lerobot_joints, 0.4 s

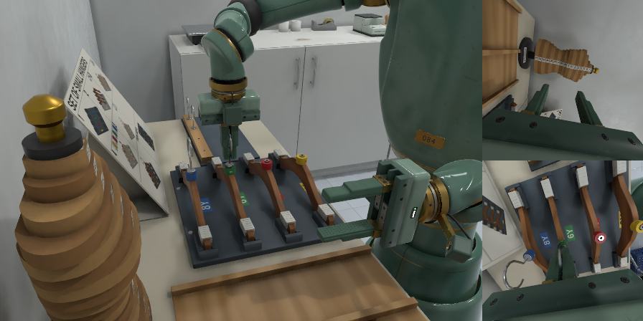R joints 74 45 -76 99 110 -110 -158, 482 -229 132, 0 0 -100, -92 40 0, 3. L joints 38 37 -68 111 -34 -52 15, 540 78 189, 93 -36 0, 0 1 100, 52. Torso joints 354. Base. Camera 869 322 487, -53 -70 -49, -80 60 0
{"right_j1.pos": 73.7, "right_j2.pos": 44.6, "right_j3.pos": -76.2, "right_j4.pos": 99.1, "right_j5.pos": 109.8, "right_j6.pos": -110.1, "right_j7.pos": -158.2, "right_grip.pos": 3, "left_j1.pos": 38.2, "left_j2.pos": 36.8, "left_j3.pos": -68.3, "left_j4.pos": 111.2, "left_j5.pos": -34.3, "left_j6.pos": -51.7, "left_j7.pos": 14.9, "left_grip.pos": 47, "t1.pos": 353.7, "forward.pos": 0.0, "left.pos": 0.0, "turn_left.pos": 0.0}

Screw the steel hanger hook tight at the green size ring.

{"right_j1.pos": 77.6, "right_j2.pos": 45.2, "right_j3.pos": -81.6, "right_j4.pos": 99.1, "right_j5.pos": 110.1, "right_j6.pos": -105.7, "right_j7.pos": -106.6, "right_grip.pos": 0, "left_j1.pos": 38.2, "left_j2.pos": 36.8, "left_j3.pos": -68.3, "left_j4.pos": 111.2, "left_j5.pos": -34.3, "left_j6.pos": -51.7, "left_j7.pos": 14.9, "left_grip.pos": 47, "t1.pos": 353.6, "forward.pos": 0.0, "left.pos": 0.2, "turn_left.pos": 0.0}
